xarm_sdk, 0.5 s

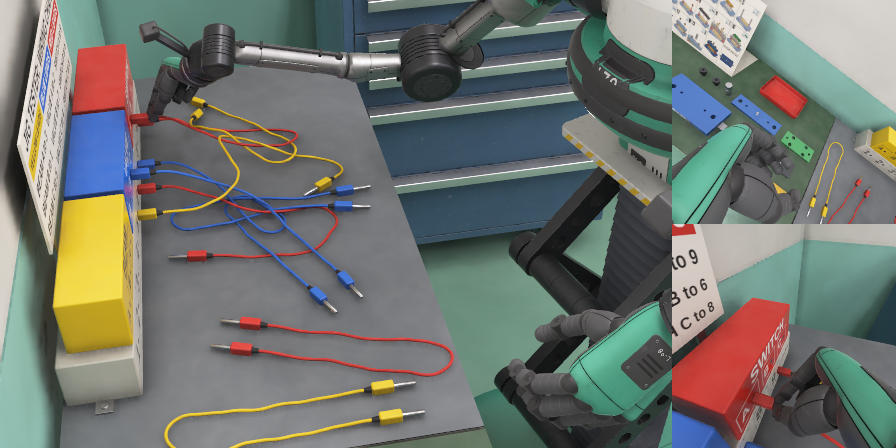R 556 -595 117, 53 -14 -83, -25 -97 0, 0, tips 13 38 124, 17 52 126, 7 44 69, -10 41 61, -22 40 55. L 419 305 319, 14 -81 -56, -82 -42 40, 25, tips 15 -26 124, 21 -67 126, 4 -67 125, -12 -68 122, -27 -69 109. Base. Camera 804 770 939, -30 -72 -62, -91 41 -3
right.set_servo_cartesian([555.6, -595.1, 117.3, 179.8, -33.5, -14.5])
right.set_gripper_position(0)
right.move_thumb(12.8, 38.2, 124.3)
right.move_index(16.6, 51.6, 125.7)
right.move_middle(6.7, 44.0, 68.5)
right.move_ring(-10.2, 41.4, 60.8)
right.move_little(-21.7, 39.7, 55.2)
left.set_servo_cartesian([419.1, 304.8, 318.9, 144.9, -46.4, -35.7])
left.set_gripper_position(224)
left.move_thumb(15.3, -26.4, 124.3)
left.move_index(21.0, -66.5, 125.6)
left.move_middle(4.1, -66.9, 125.4)
left.move_ring(-12.4, -67.6, 121.6)
left.move_little(-27.4, -69.4, 109.4)
base.move(0.0, 0.0, 0.0)

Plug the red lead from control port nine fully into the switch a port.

right.set_servo_cartesian([551.5, -594.0, 116.5, 179.7, -33.5, -14.0])
right.set_gripper_position(20)
right.move_thumb(15.4, 29.6, 124.3)
right.move_index(15.6, 62.8, 125.7)
right.move_middle(6.7, 43.0, 73.5)
right.move_ring(-10.2, 39.4, 63.8)
right.move_little(-20.7, 38.7, 58.2)
left.set_servo_cartesian([421.8, 303.9, 318.0, 144.8, -46.2, -35.7])
left.set_gripper_position(227)
left.move_middle(4.1, -67.3, 125.4)
left.move_ring(-12.4, -67.5, 121.7)
left.move_little(-27.3, -69.8, 109.4)
base.move(0.4, -0.1, 0.1)
